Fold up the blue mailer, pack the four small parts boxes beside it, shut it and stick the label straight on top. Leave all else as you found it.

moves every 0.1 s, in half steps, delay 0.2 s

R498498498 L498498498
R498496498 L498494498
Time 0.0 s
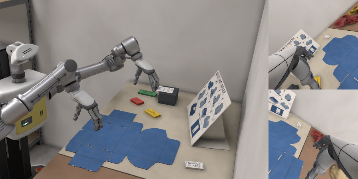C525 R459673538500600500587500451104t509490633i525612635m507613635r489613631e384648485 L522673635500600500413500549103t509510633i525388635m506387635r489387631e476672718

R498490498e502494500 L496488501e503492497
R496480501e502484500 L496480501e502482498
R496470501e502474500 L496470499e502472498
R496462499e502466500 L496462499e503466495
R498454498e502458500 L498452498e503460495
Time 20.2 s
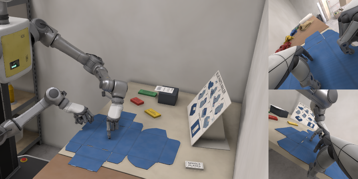C525 R446722613534594506591469471024t515523622i517579624m506547580r489543571e341715566 L481723598501600499515501599053t511497634i516403636m507453572r489455563e446671699

R502514498 L490532506m500500503r500501503
R504512498 L488534506
R508506496 Li501494499m500500502r500500502
R510500496
R512498496 Lt500501499i502496499
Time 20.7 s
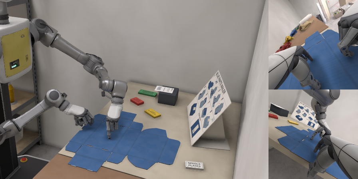C525 R447725613534594506591469471024t515523622i517579624m506547580r489543571e341715566 L480723598502600499516501599054t511498635i514403637m507453577r489456568e446672700

R510496496
R510492496 Lt500502500i502495500r500500499
R512488496
R514486494t501505499
R516486492t501507499 Lr500500501
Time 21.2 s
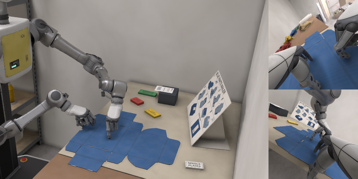C525 R449724612534594507591470471030t514517623i517579624m506547580r489543571e343715566 L480724598502600499516501599054t511498634i514403636m507453577r489456568e446672700

R518488492t502510499
R518488492t502514498 Li502495499m500500501
R516488490t503518498 Lt499503499
R516486490t504522497
R516486492t504525497 Li502496500r500500501
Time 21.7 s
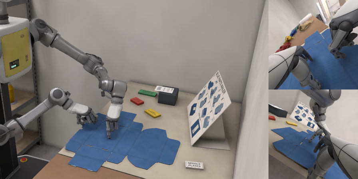C525 R451721612533594507591470471037t513509623i517579624m506547580r489543571e346714566 L480724598502600499516501599055t510498635i514401636m507453578r489456569e446672699

R516482492t505526496e518492492
R516480492498500496500t505526495e518492490
R518478492496500494500t505528494
R520478492496502492500t505527494
R524478490496502488500
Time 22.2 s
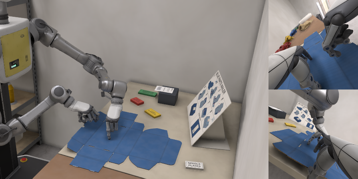C525 R454716610535594506590469471029t514517622i517579624m506547580r489543571e350713566 L480724598502600499516500599062t510503633i513395635m507453578r489456570e446672699

R528482489496502486500
R524492492496502488500t502515499
R514496496t501506500
R504498498500500496500t500500501
Rt499497502
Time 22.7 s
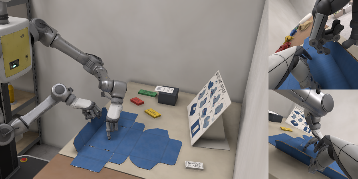C525 R458712609542591503587461470010t518537619i517579624m506547580r489543571e352712565 L480724598502600499515500599062t510503633i513396635m507453578r489456570e446672699

Rt499495503
Rt499494503
Rt499494502
Rt499495501
Rt499496500
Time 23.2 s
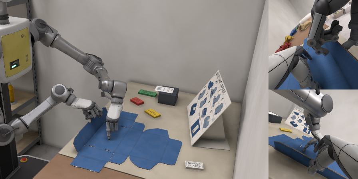C525 R459712609543590503587460470018t516528622i517579624m506547580r489543571e351712565 L480724598502600499515500599062t510503633i513395635m507453578r489456570e446672700

Rt500498500
Rt500499500
hold
hold
hold
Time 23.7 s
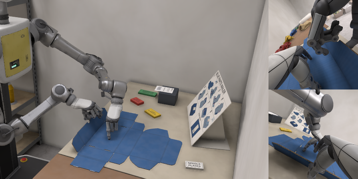C525 R459712609543590503587460470026t515521623i517579624m506547580r489543571e351712565 L480724598502600499515500599062t510503633i513395635m507453578r489456570e446672700

R464506501502494508500t500502499
R430514499504490514500t501503499e456506475
R424530481502492510500
R439548459t500501500
R467554445
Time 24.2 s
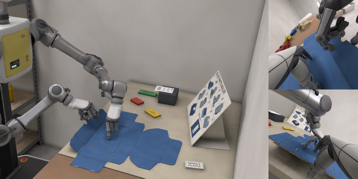C525 R449714608538592506590465473024t515523622i517579624m506547580r489543571e343713561 L480724598502600499515500599062t510503633i513395635m507453578r489456570e446672700

R491548444
R513528458
R525506472500500498500e512490476
R524484486498498484500
R516472492493498470500
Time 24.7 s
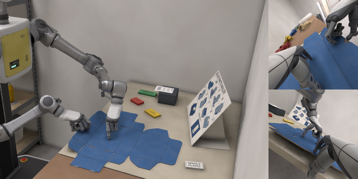C525 R445724596537593507590466474024t515523622i517579624m506547580r489543571e334712552 L480724598502600499515500599062t510503633i513396635m507453578r489456570e446672700

R510468494493498464500
R512464492493500464500
R520462484500504474500
R530462475506510488500e520500504
R543464463512516502500t500501500
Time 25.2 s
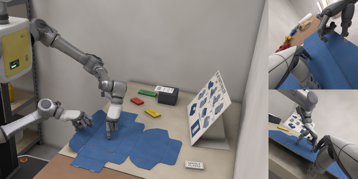C525 R451715593560580503578442476025t515522622i517579624m506547580r489543571e329712553 L480724598502600499515500599062t510503633i513396635m507453578r489456570e446672700

R551472457516520508500
R555486453516520510500
R557500453516518510500t501506499e556494507
R557516459512514508500t501507499e548492503
R553528465508510506500t501508499e540494505
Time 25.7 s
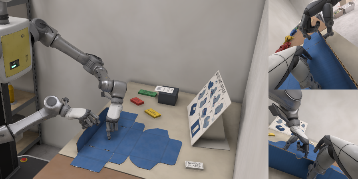C525 R462710584557582504576449459029t514518623i517579624m506547580r489543571e341712555 L480724598502600499515500599062t510503633i513395635m507453578r489456570e446672699

R540530477504506502500t501507499e526496506
R526526488t501506500
R516520494
Rt501508501
Rt501508502
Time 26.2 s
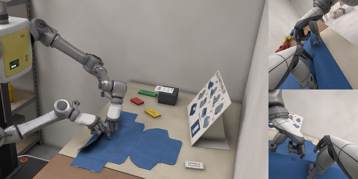C525 R471715578555583506574454451026t515520620i517579624m506547580r489543571e347711556 L480724598502600499516500599063t510503633i513395635m507453578r489456570e446672699

hold
R504508498498500500500t501506503i500503500
R478490506490492502500t500502505i500506502
R450470513482482504500t498496509i499509506
R426470513480476508500t498491509i500509508e463484443
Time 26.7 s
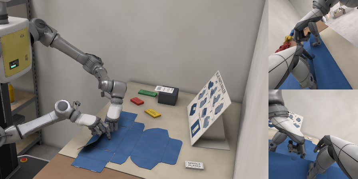C525 R470714578553584505576454454024t515524623i517582624m506547580r489543571e347710554 L480724598502600499516500599063t510503633i513395635m507453578r489456570e446672699

R410480508482476512500t498489505i500506506e455480435
R404488492488480514500t498492501e441478433
R398488476492484516500t499493500e431472431
R395488468492484516500t500498499e425464427
R395490466492484516500t500499500e423458429
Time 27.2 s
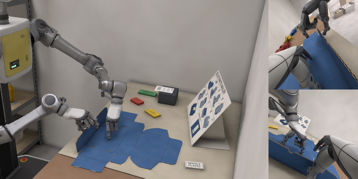C525 R450709578546589502586457473041t513512631i516591632m506547580r489543571e334705539 L480724598502600499515500599063t510503633i513395635m507453578r489456570e446672700

R407500466492488514500e425456437
R423516463492490514500
R449542459492494514500
R475560456492496514500
R499556458494498510500
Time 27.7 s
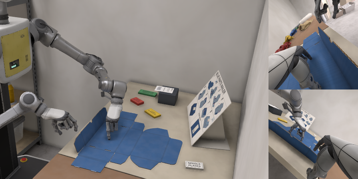C525 R427709569534594500593466485043t512510631i516591632m506547580r489543571e315695525 L480724598502600499515500599063t510503633i513395635m507453578r489456570e446672700

R517540464494500508500
R539516471
R558494477
R568486485
R572488491e572496493
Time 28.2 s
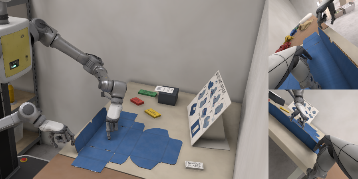C525 R432719558527596496595472487042t512510631i516591632m506547580r489543571e318692521 L480724598502600499515500599063t510504633i513395635m507453578r489456570e446672700

R572494505i500502500e574500501
R566496519
R553492539496500504500
R539484557492500508500
R521478570488500510500i499502500
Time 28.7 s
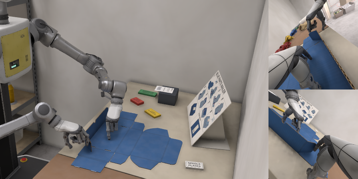C525 R449718560526596495596473487043t512510631i516591632m506547580r489543571e337693522 L480724598502600499515500599063t510504633i513395635m507453578r489456570e446672700

R507482570486500510500
R501488546490500508500
hold
Ri501500500
hold
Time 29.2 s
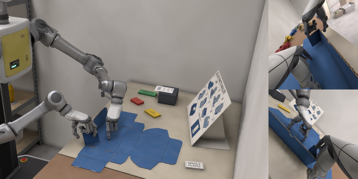C525 R451714573519597487597479489043t512510631i515593632m506547580r489543571e351696530 L480724598502600499515500599063t510503633i513395635m507453578r489456570e446672700

hold
R500500502i501499500
R500502504
hold
R500502502
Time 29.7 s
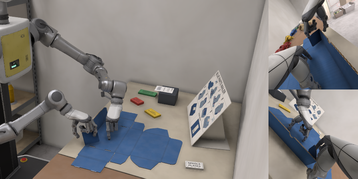C525 R451714573519597487597479489043t512510631i516592632m506547580r489543571e351696530 L480724598502600499515500599063t510503633i513395635m507453578r489456570e446672700

Ri500499500
hold
hold
R502500504498502502500t500502498i500497498
R504500508498504502500t501506494i500494494
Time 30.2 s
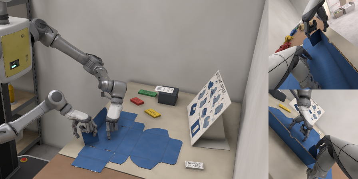C525 R451714573519597487597479489043t512510631i516592632m506547580r489543571e351696530 L480724598502600499515500599063t510503633i513395635m507453578r489456570e446672700

R506500512498504502500t502509492i500491492
R506500510498504502500t502510494i501491494
R506500510500504504500t502510497i501490497
R506498510500504504500t500501501i501490499
R506498510498504504500t498494504i501490500
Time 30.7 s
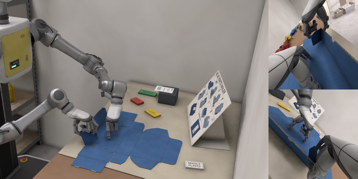C525 R452714575517598485597481486027t515520623i517580624m506547580r489543571e354697533 L480724598502600499515500599063t510503633i513395635m507453578r489456570e446672700

R506498510498504502500t499495502i500499499
R506498510498504502500t500509499i501491496m500500498r500500498
R506500510498504502500t502525494i504482491m500500496r500500497
R506500510498504502500t503532491i505475487r500500497
R506498510500504502500t501522494i503485493m500500497r500500497
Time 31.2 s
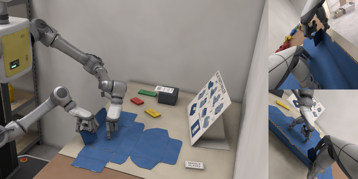C525 R454714577514598484597483482017t515524625i519567621m507547578r489543570e359698536 L480724598502600499515500599063t510503633i513395635m507453578r489456570e446672700

Rt501520491i502485497m500500497r500500497e514496502
Rt500515494i501490501m500500497r500500497
R502498504t499510496i500494502m500500497r500500497
Rt499506497i500498502m500500497r500501497
R502496502502500502500t499504498i499499500r500500498
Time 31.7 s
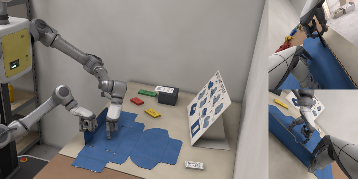C525 R454714578512598483597484480001t517534623i521555620m507547573r489543565e361697537 L480724598502600499515500599063t510504633i513395635m507453578r489456570e446672700

R506474492510500506500t500501500i501499499m500500501r500500501
R512450480520500512500t500500501i501499498
R515444472524496512500t500499500i501500498
R517454470522490510500t500499500r500500501
R517472470514478504500t500497500i499509502m500500503r500500503
